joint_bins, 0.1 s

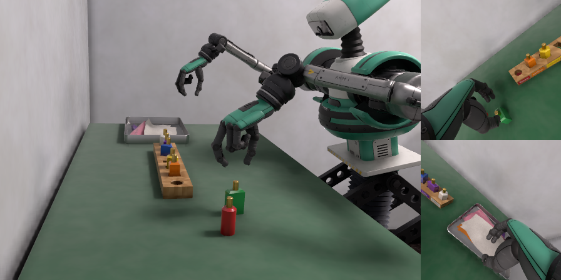R joints 64 75 -28 107 79 -79 13, 543 -359 170, -1 0 -100, 98 20 -1, 32, tips 15 23 124, 23 70 125, 7 70 125, -10 40 66, -21 39 60. L joints 99 93 -76 131 68 -71 50, 474 343 120, 1 1 -100, -99 -17 -2, 37, tips 15 -21 124, 24 -72 125, 6 -73 125, -10 -40 66, -22 -39 60. Torso joints 158. Base. Camera 618 1174 370, -10 -97 -24, -99 9 5

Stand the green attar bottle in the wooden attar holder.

128 128 128 128 128 128 128 86 128 128 128 128 128 128 128 128 128 128 128 128 128 128 128 126 131 127 128 127 132 127 99 128 128 128 128 128 128 128 128 128 128 128 128 128 128 128 128 128 128 128
